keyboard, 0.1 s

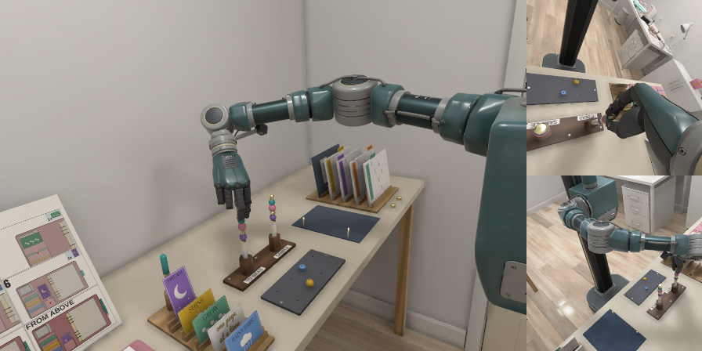R -75 319 696, -1 100 1, 29 2 -96, 8, tips 15 32 124, 24 52 126, 7 59 126, -10 41 66, -21 39 60. Base. Camera 480, -3 32 95, 100 8 0

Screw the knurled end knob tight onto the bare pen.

> e12 x8 thumb 1 5 -2 index 0 -3 -1 middle 0 -2 -1 ring 0 0 -1 little 0 0 -1
